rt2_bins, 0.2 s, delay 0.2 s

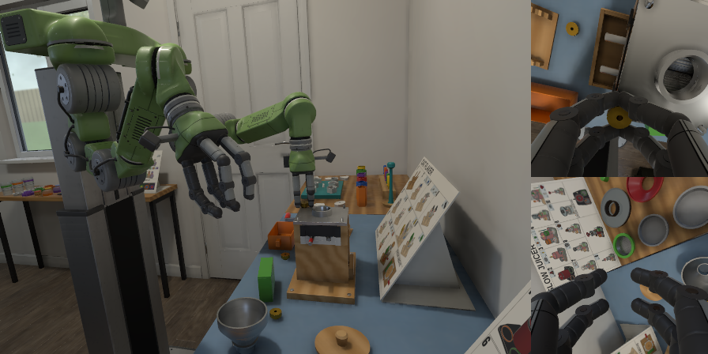R 513 -429 330, 52 -28 -81, -72 38 -59, 24, tips 18 -20 146, 18 20 147, -18 20 146, -18 -20 147. L 551 -4 193, 0 0 -100, 20 -98 0, 0, tips 19 3 145, 18 -5 146, -18 -4 145, -18 4 145. Base. Camera 699 -873 466, -27 94 -21, 96 26 -8

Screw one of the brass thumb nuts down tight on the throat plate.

0 128 128 128 128 128 128 207 128 128 128 128 128 128 128 128 128 128 128 128 128 128 128 128 128 145 255 128 153 144 128 96 153 128 97 152 128 159 152 128 128 128
